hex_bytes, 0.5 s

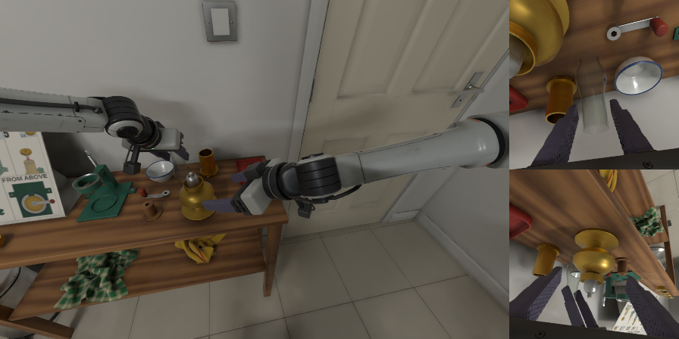R -81 348 327, -70 58 42, -51 0 -86, 100. L -253 355 486, -1 79 61, -100 0 -2, 50. Camera 482, 0 65 76, 100 0 0

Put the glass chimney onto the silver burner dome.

8008018008008008003867C77FE8947FD7EF7FCBDD
